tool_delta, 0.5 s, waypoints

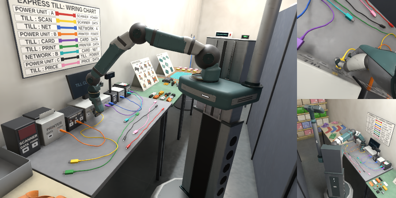R -311 506 1013, -49 80 34, 66 60 -46, 0, tips 51 45 115, 20 41 116, 5 36 70. Base. Camera 1343, 2 36 93, 100 -5 0

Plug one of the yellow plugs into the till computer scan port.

R500500501500500500500t496501501i500500501m500500500 B500500500
